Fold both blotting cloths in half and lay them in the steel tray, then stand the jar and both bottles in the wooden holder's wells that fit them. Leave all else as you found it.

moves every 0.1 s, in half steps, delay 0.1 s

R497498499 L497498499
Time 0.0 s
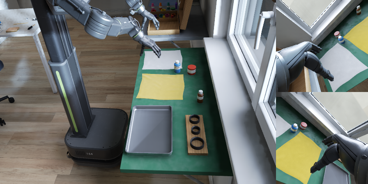C537 R504671555500600500599500484081t513490603i518589604m503590605r489590602l476588586e454598494 L507666632500600500401500516081t513510603i518411604m503410605r489410602l476412586e459606706

R497502499 L497502499
R497514499e501514502 L497514499e502516499
R498530501e501530502 L498530501e502532499
R498544501e501546502 L498544501e502546499
R498556501e501556502 L500556500e501554497
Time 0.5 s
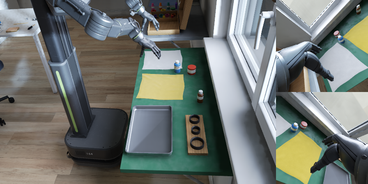C537 R504673555500600500599500484081t513490603i518589604m503590605r489590602l476588586e454600494 L507669632500600500401500516081t513510603i518411604m503410605r489410602l476412586e459609706

R497562499e499558503 L497560499e501558497
R497560499e499558503 L497560499e499558498
R497552499e501554502 L497552499e499554498
R498548501e500550500 L497548499e502550499
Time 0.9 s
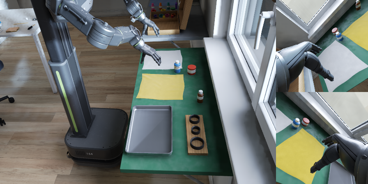C537 R504684555500600500599500484081t513490603i518589604m503590605r489590602l476588586e454610494 L507679632500600500401500516081t513510603i518411604m503410605r489410602l476412586e459619706

R498548501e501550502 L498550501e502550499
R499548498e500550500 L498548501e502550499
R499550498e500550500 L498550501e500552500
R497548499e500550500 L497546499e502550499
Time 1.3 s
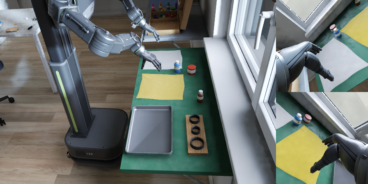C537 R504693555500600500599500484081t513490603i518589604m503590605r489590602l476588586e454619494 L507689632500600500401500516081t513510603i518411604m503410605r489410602l476412586e459628706

R497546499e500548500 L497546499e502550499
R498540501e502544499 L497540499e503546501
R498526501e502534499 L498528501e503536501
R498512501
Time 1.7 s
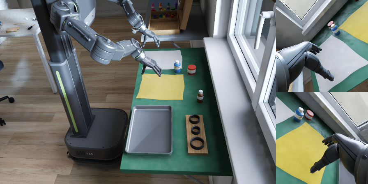C537 R504702555500600500599500484081t513490603i518589604m503590605r489590602l476588586e454628494 L507697632500600500401500516081t513510603i518411604m503410605r489410602l476412586e459637706

hold
L497498499
hold
hold
R507502521500498500500t500501500i500499500m500498500r500498500l500499501 L509504511t500499500i500501500m500502500r500502500l500501501
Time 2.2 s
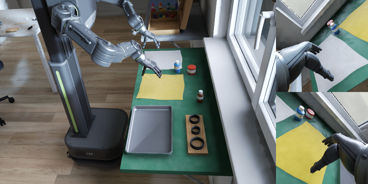C537 R504703555500600500599500484081t513490603i518589604m503590605r489590602l476588586e454630494 L507699632500600500401500516081t513510603i518411604m503410605r489410602l476412586e459639706

R515504546500496500500t500505502i500497501r500495500l500497502 L521510524t500495501i500502501r500505500l500504502
R527506578499494498500t500501501i500496501m500498500r500498500l500499501 L534514538t500481504i500510503m500507501r500505500
R535508598499494498500t500505501i500494501m500495500r500495500l500497502e554520581 L541518545499500498500t500494501i500506501m500504500
R539510612501492497500t500505500m500495500l500497502e556518596 L549520553t500498500i500503500m500504500r500505500
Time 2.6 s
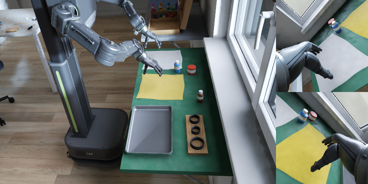C537 R507704562500600500599500486081t513493604i518586605m503588605r490586602l476586587e458632499 L510700635500600500401500516077t513504605i518415605m503414606r490414602l476416588e459638707

R541510615501492497500t500506500i500496500m500495500r500495500l500496502e552516602 L552522556i500502499m500504500r500505500l500501501
R541508617501492497500t500505500i500496500m500495500r500496500l500496502 L554522560501498497500t500500499i500503498m500504500r500505500l500506503
R541508617501492497500t500504501i500499500m500498500r500495500l500496502 L554524560t500498499i500503498m500504500r500505500
R541508617501490497500t500516501i500493501m500495500r500495500l500496501 L549530553m500504500r500505500l501503501
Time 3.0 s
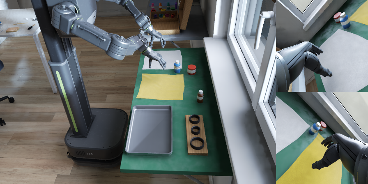C537 R515706583500600500600500491068t513499604i518579606m503581605r490581602l476581590e467636517 L519704645500600500401500516067t513501605i517423607m503419606r490420602l476418589e458635709

R541510615501490497500t500504500i500497500l501496501e522514617 L540538544t500496500m500505500r500505500l501504501
R537520608501492497500m500495500r500496500l500497501 L529544531t500495500i500503500m500505500r500504500l500504501
R535530596501494497500t500498499i500500499m500495500r500496500l500498501e493536610 L520548522t500497500i500501500m500501500
R525546568501496497500i500498499e472556588 L511546515t500490500i500506500m500502500
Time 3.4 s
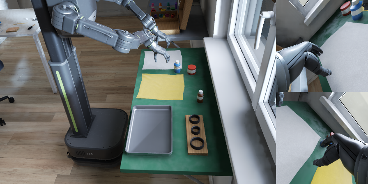C537 R522709604501600500600499496057t513506605i518575606m503576605r490575602l477576591e471639538 L528711654501600500401501515059t513496605i517426605m503425606r490426602l477424591e458636709

R513560540501496497500t500499500i500500499m500499500e461564567 L506544508t500498500i500501500m500502500
R504562515t500508500i500496500m500497500e461558545 L501538502499500498500t500492500i500504500m500503500
R499554503t500501500i500498500m500499500e465548530 L497534499t500503500i500499500
R497534497t500499500 L498520496
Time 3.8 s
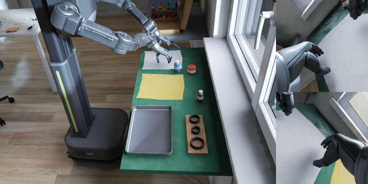C537 R526718614501600500600499499053t513507605i518574605m503573605r490572602l477574592e466649551 L530720656501600500401501515049t513490605i517429605m504427606r490427602l477426591e458640706

L497508499
hold
hold
hold
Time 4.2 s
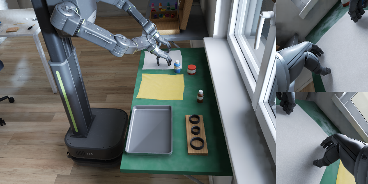C537 R526722614502600500600498499053t513507605i518572605m503572605r490572602l477574592e463652553 L529722656501600499401501516052t513493605i517428605m504428606r490427602l477426591e458641705

hold
hold
R497498497
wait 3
L498498496
R497502497500502500500 L498500496501500497500
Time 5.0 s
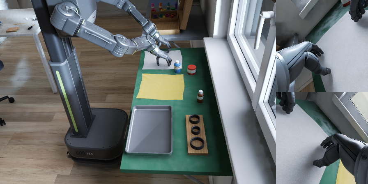C537 R526722613502600500600498499053t513507605i518572605m503572605r490572602l477574592e463652553 L529722656501600500401501515052t513493605i517428605m504428606r490427602l477426591e458641705

R496504495 L498502494
R497504497 L498504496
R498504496 L499504498500502500500
R499506498 L499504498
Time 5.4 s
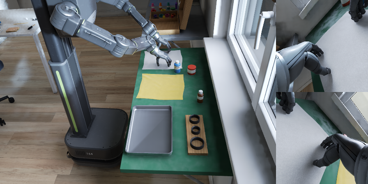C537 R526723613502600500600498498053t513507605i518572605m503572605r490572602l477574592e463653553 L529723655502600500401502516053t513494605i517428605m504428606r490427602l477426591e458642705

L497504499
R497504499
R497504497499502498500
hold
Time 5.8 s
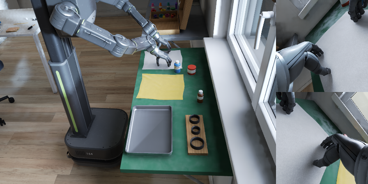C537 R526723613501600500600499498053t513507605i518572605m503572605r490572602l477574592e463653553 L529723655502600500401502516053t513494605i517428605m504428606r490427602l477426591e459642705

Rt500505500i500494500m500494500r500495500l500495500 Lt500494500i500505500m500506500r500506500l500507500
Rt500510500i500488500m500489500r500489500l500489500 L497504499t500489500i500511500m500511500r500511500l500512500
Rt500511500i500487500m500488500r500488500l500490500 Lt500488500i500512500m500512500r500512500l500512500
R501504497t500511500i500488500m500488500r500488500l500490500 Lt500500499i500512500m500513500r500512500l500512500
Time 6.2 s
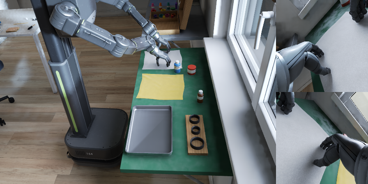C537 R525723613502600500600498497042t512509605i518563605m504564605r490565602l477566592e463653553 L529723655502600500401502516044t513492605i517436605m504435606r490435602l477435592e459642705

Rt500503500i500499500m500500499r500494500l500494500 Lt500496500i500501500m500501500r500506500l500505500
Rt501512498i500498499m500499499r500496500l500495500 Lt501487499i500504499m500502499r500505500l500503500
Rt501499499i500498500m500497500r500498500l500499500 Lt501479497i500507498m500504498r500503500l500502500
Rm500496501r500496500l500496500 Lt501478496i500509497m500505498
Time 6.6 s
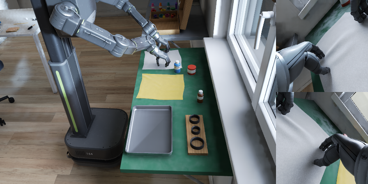C537 R525723613501600500600499497035t512510605i518557605m503558605r490556602l477558592e463653553 L529723655502600500401502516035t513490604i517443605m504441605r490445602l476443592e459642705

Rt500498500i500497500m500496500 Lt501480496i500507498m500506498r500503500l500503500
Rt500506500i500501500m500499500r500497500l500496500 Lt501487497i500506499m500506499r500504500l501504500
Rt501514499i500498499m500499499r500498500 Lm500505500r500504500l501504500
Rt501521498i500494499m500497499 L497502499t500495499i500505499m500505500r500505500l500504500
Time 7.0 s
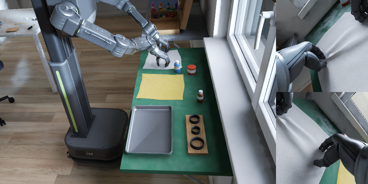C537 R526723613502600500600498497034t512508604i518555605m503555605r490552602l477554592e463653553 L530724655502600500401502516006t514469601i518452603m504448603r490449602l477447592e459642705

Rt502523497i500492498m500496499r500499500l500499500 Lt500495499i500505499m500504500r500504500l500504500
Rt502520496i500493498m500496499r500497500l500497500 Lt500495499i500505499m500505499r500504500l500504500
Rt500499501i500503502m500500501r500502500l500501500 L497504499t500494499i499505499r500503500l500503500
R499502498t499498502 Li499506499m500505500r500503500l500503500
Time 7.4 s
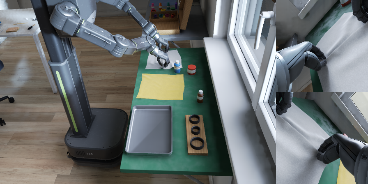C537 R526724613502600500600498497007t514529602i518546603m504551604r490550602l476552592e463653553 L530724655502600500401502516002t514467601i518454603m503452604r490453603l477452592e459642705

Rt499498503 Lt500497499i500504499m500503500r500503500l500503500
Rt500502500i500499500m500499500r500496500l500496500 L498506501t500499500i500504499m500502500r500504500l500503500
R499506498t500509497i500495498m500496499r500492500l500493500 Lt500501501i500503500m500502500l500503500
Rt500509497i500494498l501493499 L498504501t500503501i500502500m500501500
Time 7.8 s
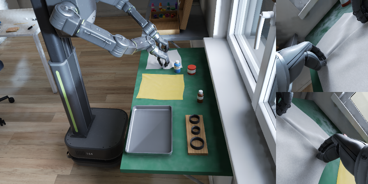C537 R525723613502600500600498497009t513528604i517549605m504551605r490550602l476551592e463653553 L530724655503600500401503516001t513468602i517455604m503454604r489457603l477456592e459642705

Rt500506499i500497500 Lt500503501i500501500r500502499
Rt500502500i500500501m500499500 Lt499503501i500501500m500501500l500501500
Rt500498501i500501501m500500501r500499500 Lt499503501
Rm500500501r500498500l500499500 Li500500501m500500501
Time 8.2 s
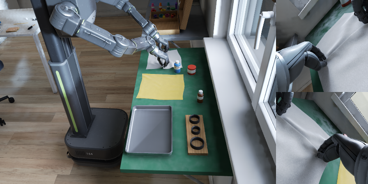C537 R525723613502600500600498497002t513532603i517545604m503548604r490545602l477546591e463653554 L530723655503600500401503516002t513470603i517455604m503455604r489459602l476458592e459642705

R498504496t499498501 Lt500503501
Rt499498501i500502501 Lr500501500
Rt499497501l500499500 Lt500502501l500501500
Rr500499500 Lm500501500r500501500
R498502496 L496504500r500501500
R498498496 L496500500
R498496496t499501500i500499500m500499500 L496496500t500498500i500502500m500502500r500501500
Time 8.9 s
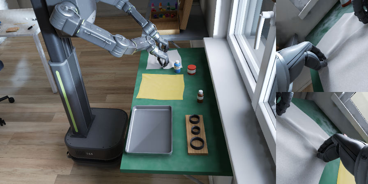C537 R525723613502600500600498497004t514530603i517545605m504548605r490542602l477544591e463653553 L530723655503600500401503516003t513471604i517456605m503455605r489460602l476459592e459642705

Rt500507498i500497499m500497499 Lt500493498i500505498m500503499
R499496498t500510497i500495498l500499500 Lt501490497i500507498m500504499r500501500l501501500
Rm500497499r500499500 Lt501489497i499507498
Lt501490497
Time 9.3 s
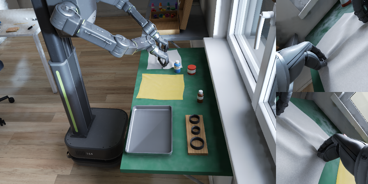C537 R526723613502600500600498497000t513533603i518545605m503545604r490542602l477544591e463653553 L529723655502600500401502516001t513470604i518457605m503456605r489461602l477459592e458642705

Lt501490497i499507497m500505498
Rt501507498i499495499l500499500 Li500508497
hold
Ri500494498r500499500
Rm500498500l500499500
Rt501508497i500494498r500499500 Lt500490497r500501500
hold
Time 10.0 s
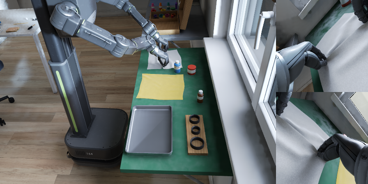C537 R526723613502600500600498497000t513534603i518544605m503544604r490541602l477542591e463653553 L529723655502600500401502516000t514469604i518457606m503457605r489461602l477460592e458642705

Rr500499500
Rm500498499l500499500 Lm501505498
R497484499 L499484498i499509497
R497464499 L499464498
R497440497 L497440499
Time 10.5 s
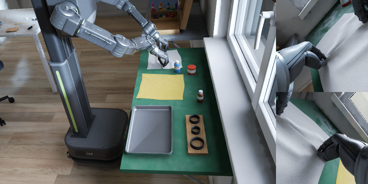C537 R526722613502600500600498497000t513534603i518544605m503543604r490540602l477541591e463653553 L529722655502600500401502516000t514468604i518457606m503457606r489462603l477460592e458642705

R498424496i499494498 L498424501t500488496i498509497m501505498
R498404496e527464471 L497404499
R498388496 L497388499
R499376498t501508497e534444472 L497376499
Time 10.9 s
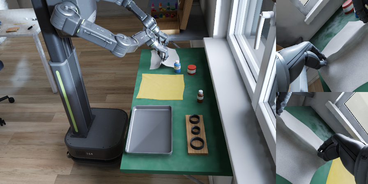C537 R526710613502600500600498497000t513534603i518544605m503543604r490539602l477541591e466649547 L530710655502600500401502516000t514469604i518457606m504458606r489462602l477460592e458636709

R499370498e540424476 L498370501
R499372498e546398480 L498372501
R498380496e543382484 L498378501
R497400497e534392492 L497400499
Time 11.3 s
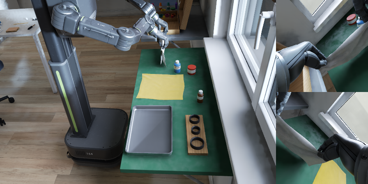C537 R526687613503600500600497497000t513534603i518544605m503543604r490539602l477541591e473636542 L530687656503600500401503516000t514468604i518457606m504458606r489462602l477460592e456626714

R497424497e523410497 L497424499
R497452497e513442499 L499454498
hold
L499492498
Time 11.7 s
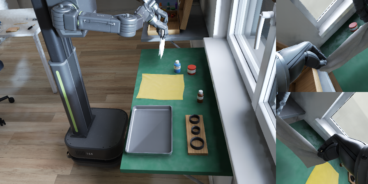C537 R525673613503600500600497497000t513534603i518544605m503543604r490539602l477541591e478619540 L529673656502600500401502516000t514468604i518457606m504458606r489462602l477460592e455620716

R499498498
hold
hold
hold
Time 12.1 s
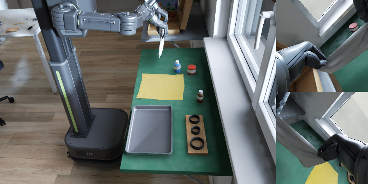C537 R526672612502600500600498497000t513534603i518544605m503543604r490539602l477541591e478618540 L530672656502600500401502516000t514468604i518457606m504458606r489462602l477460592e455620716

hold
hold
hold
hold
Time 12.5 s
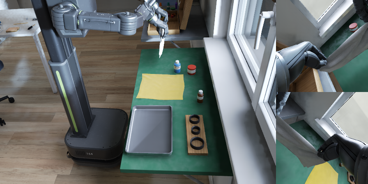C537 R526672612502600500600498497000t513534603i518544605m503543604r490539602l477541591e478618540 L530672656502600500401502516000t514468604i518457606m504458606r489462602l477460592e455620716

hold
B501495497
B504484491
B506471483
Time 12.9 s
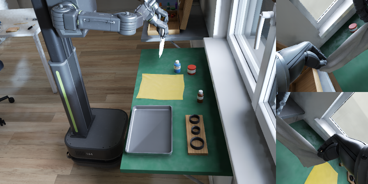C537 R526672611502600499600498497000t513534603i518544605m503543604r490539602l477541591e478618539 L530672654502600499401502517000t514468604i518457606m504458606r489462602l477460592e456620715

B509459476
B511449471
B512442468
B512440466
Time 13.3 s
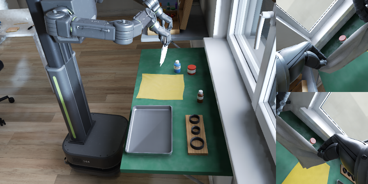C537 R527672580502600500599498489000t513534603i518544605m503543604r490539602l477541591e474618516 L535672623502600500403502524000t514468604i518457606m504458606r489462602l477460592e464620693

B511443467
B510449471
B509458476
B507470482
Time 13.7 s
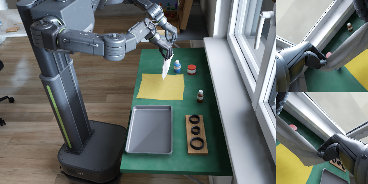C537 R525672544502600500598498480000t513534603i518544605m503543604r490539602l477541591e466618485 L536672586502600500406502533000t514468604i518457606m504458606r489462602l477460592e473620662

B503483490
hold
hold
hold
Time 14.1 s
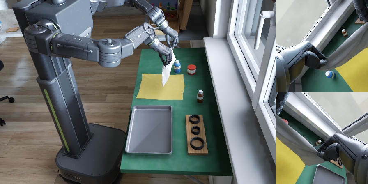C537 R523672534502600500597498477000t513534603i518544605m503543604r490539602l477541591e463618474 L536672576502600500407502536000t514468604i518457606m504458606r489462602l477460592e475620650

hold
hold
hold
hold
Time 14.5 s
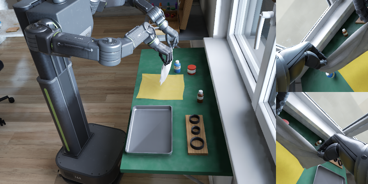C537 R524672535502600499597498477000t513534603i518544605m503543604r490539602l477541591e463618474 L536672576502600499407502536000t514468604i518457606m504458606r489462602l477460592e475620650

hold
hold
hold
hold
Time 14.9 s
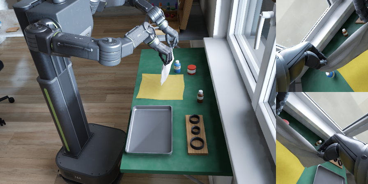C537 R524672535502600499597498477000t513534603i518544605m503543604r490539602l477541591e463618474 L536672576502600499407502536000t514468604i518457606m504458606r489462602l477460592e475620650

hold
hold
hold
hold
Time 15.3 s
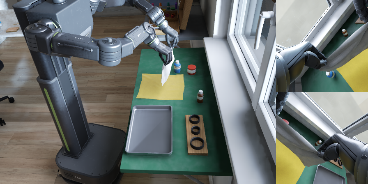C537 R524672535502600499597498477000t513534603i518544605m503543604r490539602l477541591e463618474 L536672576502600499407502536000t514468604i518457606m504458606r489462602l477460592e475620650

hold
hold
hold
hold
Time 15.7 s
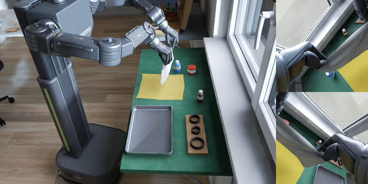C537 R524672535502600499597498477000t513534603i518544605m503543604r490539602l477541591e463618474 L536672576502600499407502536000t514468604i518457606m504458606r489462602l477460592e475620650

hold
hold
R496500480e499488487 L496500480
R495502457500498500500e492486466 L493502457500498500500
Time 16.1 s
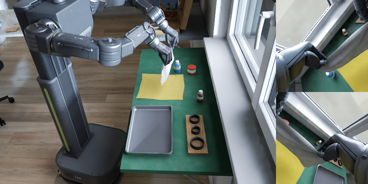C537 R524672535502600499597498477000t513534603i518544605m503543604r490539602l477541591e463618474 L536672576502600499407502536000t514468604i518457606m504458606r489462602l477460592e475620650

R495506428500496500500 L490506430500496500500
R496508410500494500500 L486508412500494500500
R496510399501494502500 L484508402500494500500
R495510396501494502500 L485508398500494500500
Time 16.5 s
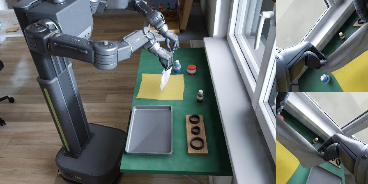C537 R523673522502600499598498480000t513534603i518544605m503543604r490539602l477541591e460617465 L535673564502600499406502533000t514468604i518457606m504458606r489462602l477460592e481625643

R492510395501494502500e456494423 L484508396500494500500e549536412
R492508395500494500500e456492427 L484508396500494500500e552514408
R494508394500494500500e454492433 L484508396500494500500e553492406
R494510394500494500500e452496438 L484508396500494500500e552474404
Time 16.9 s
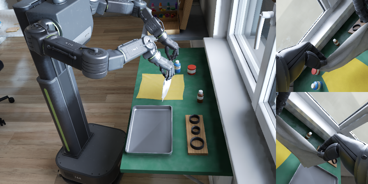C537 R523675503502600500599498484000t513534603i518544605m503543604r490539602l477541591e452616450 L532675545501600499404501529000t514468604i518457606m504458606r489462602l477460592e490631629

R494510394501494502500 L484508396500494500500e550462398
R494510394501494502500 L484508396500494500500e544458394
R494508394498494501500 L485508398500494500500e537452388
R494508394498494501500 L485508398500494500500e527452386
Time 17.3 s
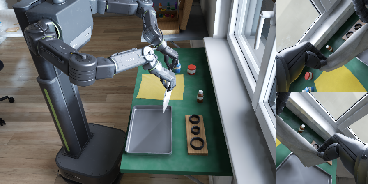C537 R522677484501600500599499488000t513534603i518544605m503543604r490539602l477541591e443615439 L530677526501600500403501525000t514468604i518457606m504458606r489462602l477460592e499625611

R493510397500494500500 L484508400500494500500e519450381
R495510396500494500500 L483508399500494500500e508452377
R495510396500494500500 L485508400500494500500e499448374
R495508396500494500500 L485508400500494500500e487452373
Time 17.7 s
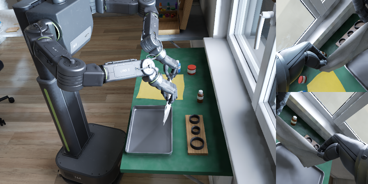C537 R521679465500600500600500492000t513534603i518544605m503543604r490539602l477541591e434615432 L527679508500600500402500522000t514468604i518456606m504458606r489462602l477460592e503617589

R492512399500494500500 L484510402500494500500e477480386
R489518407500494500500 L481516410499494498500e470510395
R478536438 L472534440e474526429
R470550470499498498500 L465550469
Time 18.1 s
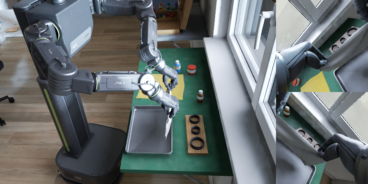C537 R520682447500600501600500496000t513534603i518544605m503543604r490539602l477541591e428614428 L525682490500600501402500518000t514468604i518456606m504458606r489462602l477460592e499612568

R459556496498500496500 L456556495497500497500
R452552505498500496500 L450554506498500496500
R447548508498500494500 L447548509498500494500
R445544508499500494500 L445544508499500494500
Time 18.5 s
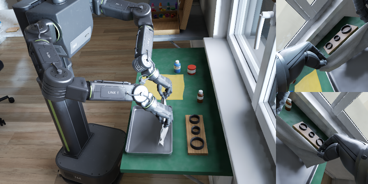C537 R513692445502600500600498496000t513534603i518544605m503543604r490539602l477541591e423619426 L517692488502600500402502517000t514468604i518456606m504458606r489462602l477460592e497618563

R445542508501500493500 L445544508499500494500
R447542509501500493500 L447544508499500494500
R447544509499500494500 L449544509498500494500e487528484
R449544509499500494500 L449544509498500494500e485530485
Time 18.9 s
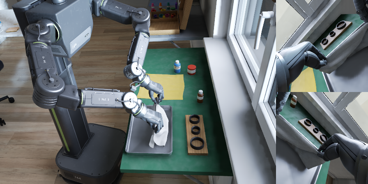C537 R503700446507600500600493496000t513534603i518544605m503543604r490539602l477541591e415624423 L508700489506600499402506517000t514468604i518456606m504458606r489462602l477460592e495623561

R449544507499500494500 L451542508499500492500e483540490
R450542506499500492500 L451542508499500492500e479554496
R451542508499500492500 L451542508499500492500e477548492
R453542507499500492500 L451544508499500494500e476530480
